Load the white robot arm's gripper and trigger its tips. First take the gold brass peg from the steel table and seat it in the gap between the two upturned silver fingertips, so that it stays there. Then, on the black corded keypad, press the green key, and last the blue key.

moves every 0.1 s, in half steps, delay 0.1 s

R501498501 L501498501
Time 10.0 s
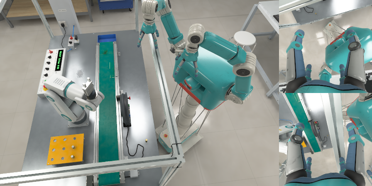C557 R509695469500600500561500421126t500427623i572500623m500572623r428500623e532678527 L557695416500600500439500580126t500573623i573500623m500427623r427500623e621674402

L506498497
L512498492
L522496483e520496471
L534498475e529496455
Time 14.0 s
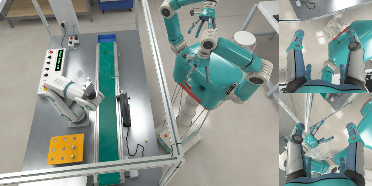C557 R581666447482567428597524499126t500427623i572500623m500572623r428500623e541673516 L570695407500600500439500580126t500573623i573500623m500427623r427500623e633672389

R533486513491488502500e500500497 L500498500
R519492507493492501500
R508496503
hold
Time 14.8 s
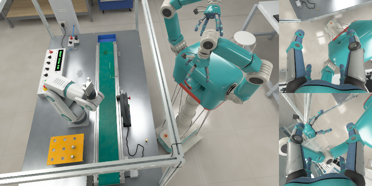C557 R586664449486563423597525504126t500427623i572500623m500572623r428500623e541673516 L570695407500600500439500580126t500573623i573500623m500427623r427500623e633672389

R501496501
hold
hold
hold
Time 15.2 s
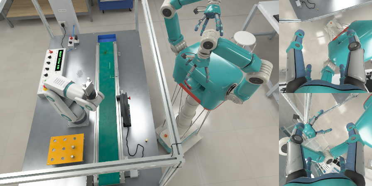C557 R586664449486563423597525504126t500427623i572500623m500572623r428500623e541673516 L570695407500600500439500580126t500573623i573500623m500427623r427500623e633672389

R501502501 L501502501e496506493
R501510501e499512496 L501510501e490520480
R500520500e499524496 L500520500e486534472
R499530499e500532497 L500530497e484544474
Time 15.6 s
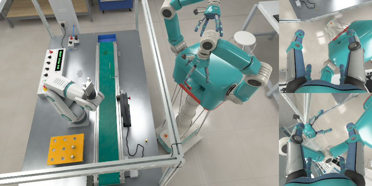C557 R586666450487563423597525504126t500427623i572500623m500572623r428500623e541674516 L570697407500600499439500580126t500573623i573500623m500427623r427500623e632674387

R500538500e500540497 L501538499e486550475
R501544501e496544498 L501546501e486554475
R501550501e494544500 L501548501e486554475
R501548501e494542500 L500546500e487552480
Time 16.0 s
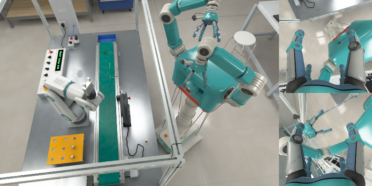C557 R586675449486563423597525504126t500427623i572500623m500572623r428500623e540683516 L570707407500600500439500580126t500573623i573500623m500427623r427500623e629685381

R500540500e499540499 L500542500e489550485
R500538500e500540497 L501538501e491548490
R501536501e501540499 L503534500e492546494
R501538501e501540499 L503536500e493544495
